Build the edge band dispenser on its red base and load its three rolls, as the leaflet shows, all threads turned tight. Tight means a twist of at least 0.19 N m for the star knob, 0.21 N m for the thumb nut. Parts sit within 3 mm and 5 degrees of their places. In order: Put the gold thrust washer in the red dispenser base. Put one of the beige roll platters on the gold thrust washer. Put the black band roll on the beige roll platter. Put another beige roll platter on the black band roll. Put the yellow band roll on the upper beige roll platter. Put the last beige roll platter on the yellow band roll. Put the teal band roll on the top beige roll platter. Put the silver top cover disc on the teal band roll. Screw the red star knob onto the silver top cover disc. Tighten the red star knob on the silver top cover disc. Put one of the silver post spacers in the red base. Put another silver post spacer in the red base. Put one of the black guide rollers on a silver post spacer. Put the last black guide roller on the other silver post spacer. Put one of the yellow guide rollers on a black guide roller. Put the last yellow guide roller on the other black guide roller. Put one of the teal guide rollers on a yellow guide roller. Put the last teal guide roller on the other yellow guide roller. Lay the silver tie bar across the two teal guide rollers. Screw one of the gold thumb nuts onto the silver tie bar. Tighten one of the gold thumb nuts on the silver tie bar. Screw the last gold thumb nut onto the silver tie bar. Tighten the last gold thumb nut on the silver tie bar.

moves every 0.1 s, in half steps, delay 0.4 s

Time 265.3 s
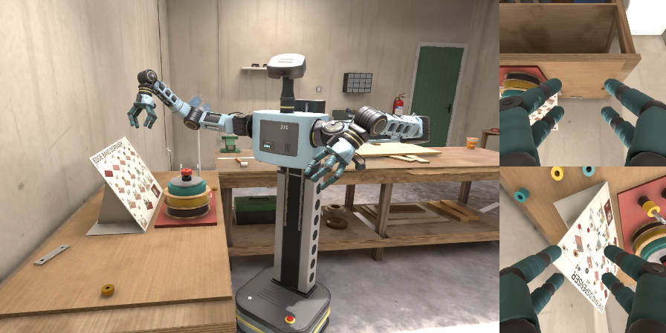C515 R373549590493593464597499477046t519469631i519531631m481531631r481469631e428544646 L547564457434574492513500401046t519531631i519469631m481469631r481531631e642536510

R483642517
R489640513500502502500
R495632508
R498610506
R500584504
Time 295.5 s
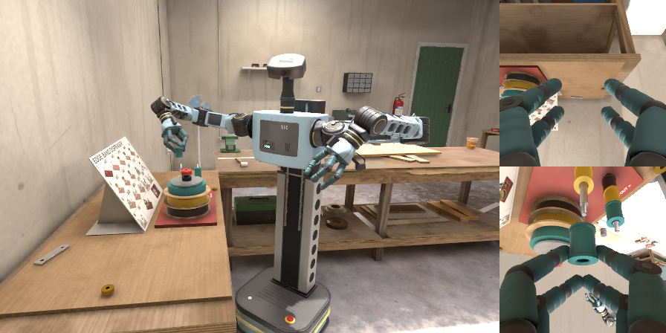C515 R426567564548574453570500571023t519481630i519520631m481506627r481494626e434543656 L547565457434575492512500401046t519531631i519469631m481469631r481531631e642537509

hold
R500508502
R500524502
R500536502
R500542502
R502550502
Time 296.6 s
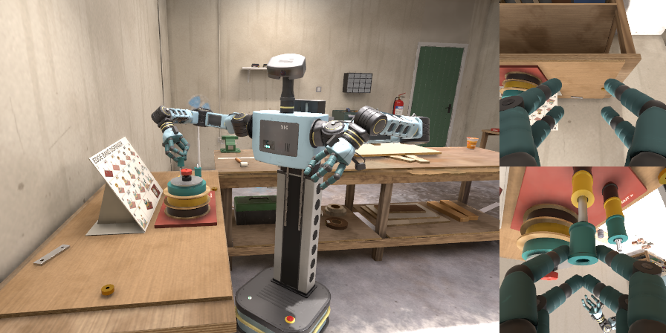C515 R427578564548574454569500572023t519481630i519520631m481506627r481494626e435543657 L547564457434575492512500401046t519531631i519469631m481469631r481531631e642537509

hold
hold
R500500502
hold
Rt500506498i500489497m500498499r500503499
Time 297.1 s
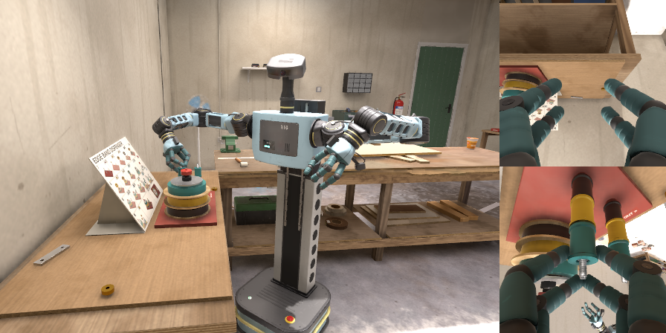C515 R427587564548574454569500572023t519481630i519520631m481506627r481494626e435544657 L547564457434575492512500401046t519531631i519469631m481469631r481531631e642537509

Rt501500500i500499500m500501500r500501500
Rt500498500i500502500m500502500r500498500
Rt500496500i500504500m500504500r500496500
Rt499490500i500510499m500515502r500485502
Rt500488500i500511499m500519503r500481503
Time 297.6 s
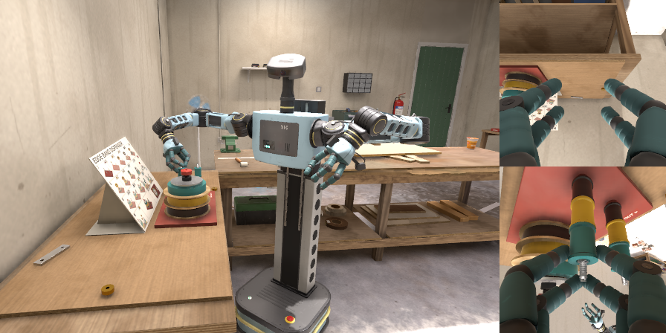C515 R427587564548574454569500572025t519480631i519521631m481507627r481493627e435544657 L547564457434575492512500401046t519531631i519469631m481469631r481531631e642537509

Rt500494500i500507499m500517503r500483503
Ri500502500m500512502r500488502
Rr500493502
Rm500504501
hold
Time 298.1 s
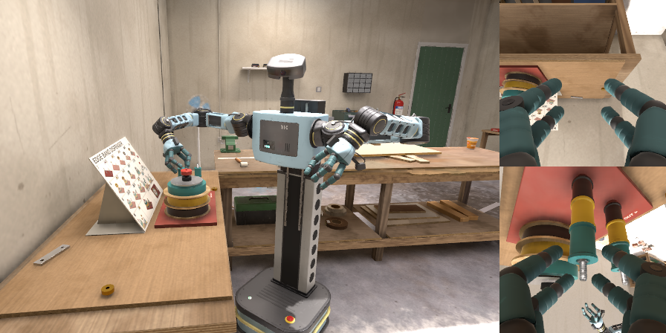C515 R427587564548574454569500572047t519468631i519531631m481524629r481476629e435544657 L547564457434575492512500401046t519531631i519469631m481469631r481531631e642537509

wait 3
R498492506
R491478513
R483462519
R479452523
R481450519e500502502
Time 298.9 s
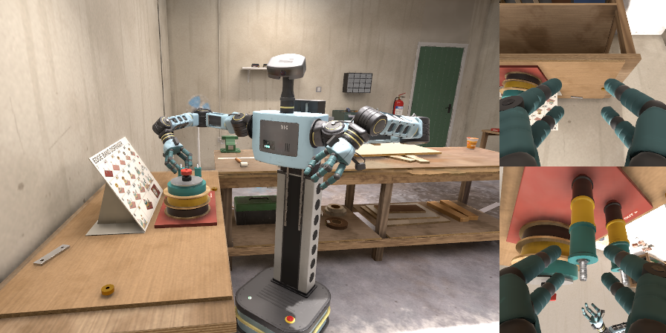C515 R427587564548574454569500572046t519469631i519531631m481530631r481469631e435543657 L547564457434575492512500401046t519531631i519469631m481469631r481531631e642537509

R489458513e498506500
R496468506
hold
hold
hold
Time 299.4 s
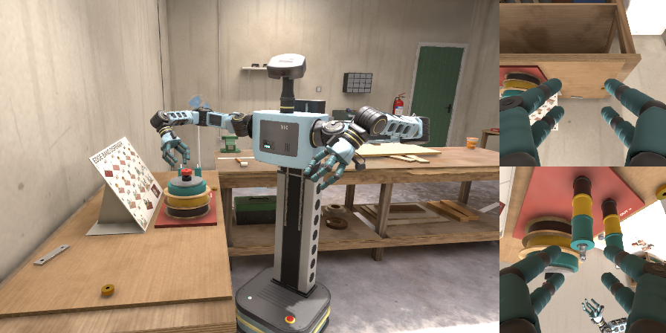C515 R423579567548574453570500572046t519469631i519531631m481530631r481469631e436543658 L547564457434575492512500401046t519531631i519469631m481469631r481531631e642537509

hold
B500500499
B500502494
B500505487
B500507480
B500509474
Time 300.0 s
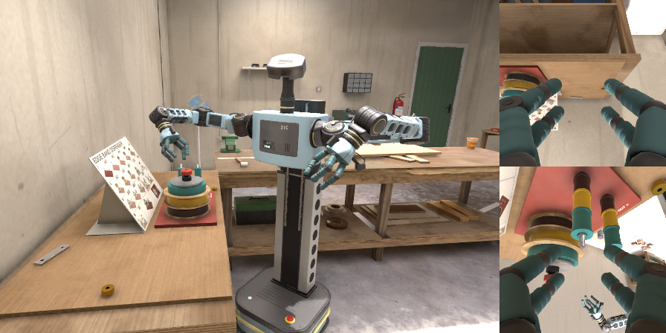C515 R422576568548574454569500572046t519469631i519531631m481530631r481469631e436543658 L547564457434575492512500401046t519531631i519469631m481469631r481531631e642537509

B500511467
B501513461
B501515455
B501518449
B501520444
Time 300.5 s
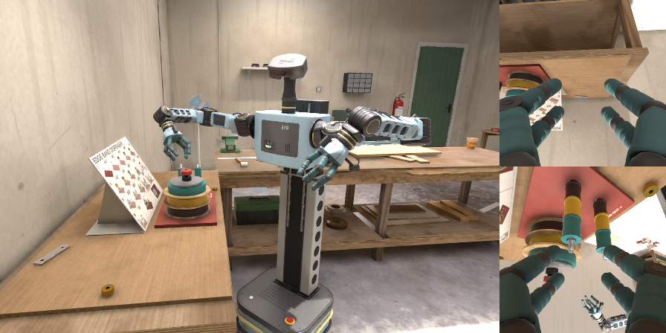C515 R424576576544574450575500566046t519469631i519531631m481530631r481469631e445543665 L539564455433575497504500400046t519531631i519469631m481469631r481531631e638537499

B501521439
B501522435
B501523431
B502525427
B502526424
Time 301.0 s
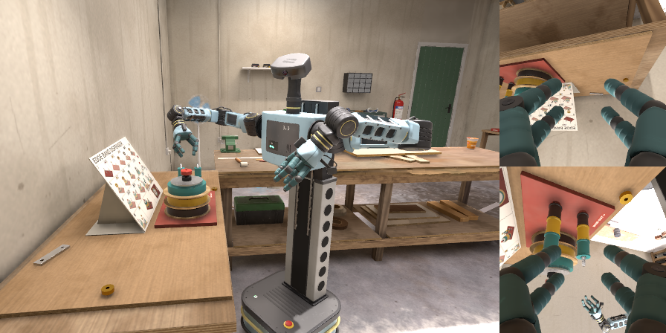C515 R430576594533574442587500549046t519469631i519531631m481530631r481469631e469543677 L518564453434575511484500401046t519531631i519469631m481469631r481531631e624537476

B502527421
B502527419
B502528418
B502528418
B502528417
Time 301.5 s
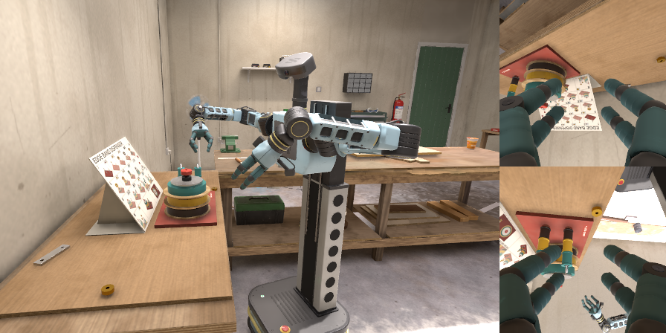C515 R445576618515574435597500523046t519469631i519531631m481530631r481469631e505543686 L490565457440575529457500410046t519531631i519469631m481469631r481531631e598537449

B502528417
B502528418
B502528419
B502527421
B502526423
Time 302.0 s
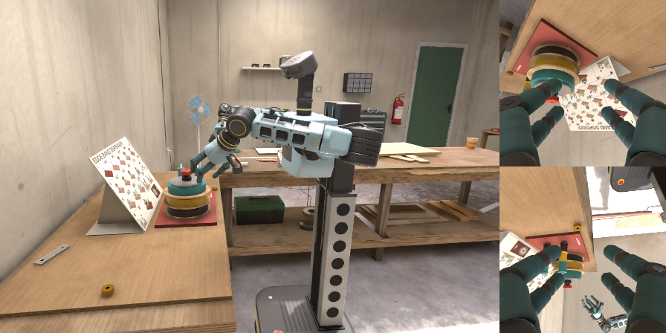C515 R468576637494574433600500491046t519469631i519531631m481530631r481469631e547543683 L460564471452575546431500428046t519531631i519469631m481469631r481531631e560537429

B502525427
B502524430
B502523434
B501521438
B501519443
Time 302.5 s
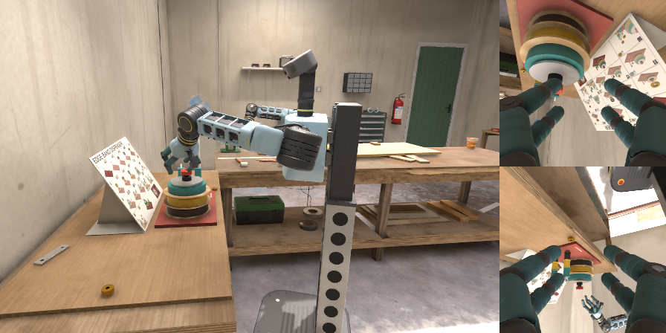C515 R495576648475574438592500462046t519469631i519531631m481530631r481469631e584543669 L438564491468575558412500452046t519531631i519469631m481469631r481531631e521537423

B501517449
B501516454
B500514460
B500512466
B500509473
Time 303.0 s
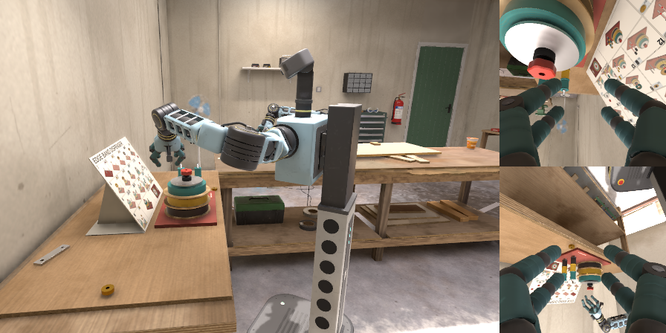C515 R517576651461574446581500442046t519469631i519531631m481530631r481469631e608543651 L425564512482575564404500473046t519531631i519469631m481469631r481531631e490537425

B500507479
B500505485
B500503492
hold
hold
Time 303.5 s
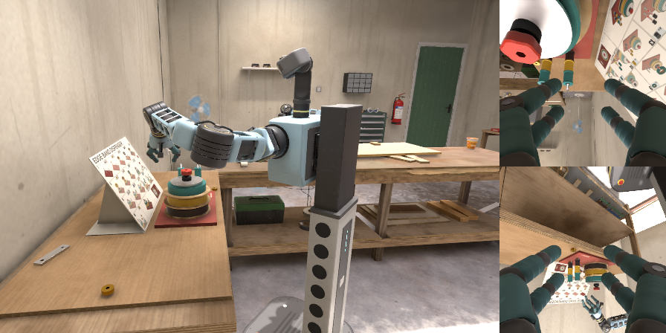C515 R528576650455574451573500432046t519469631i519531631m481530631r481469631e619543639 L420565523490575566401500485046t519531631i519469631m481469631r481531631e475537430

hold
L502470498
L498438496
L489400491
L479376481
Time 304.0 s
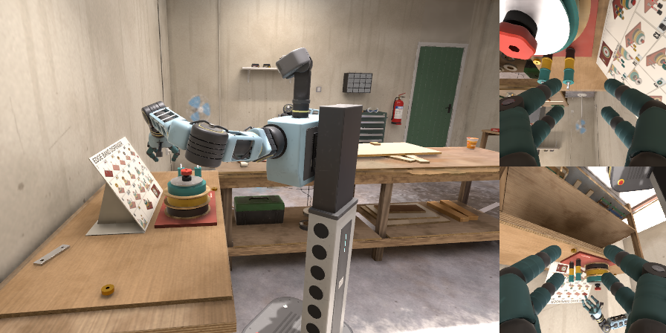C515 R530576650454574451573500431046t519469631i519531631m481530631r481469631e620543638 L420564525491575566401500487046t519531631i519469631m481469631r481531631e473537430

L462368468
L445370455
L426388441
L413406427e420506597
Re500496498 L405430418e443474580
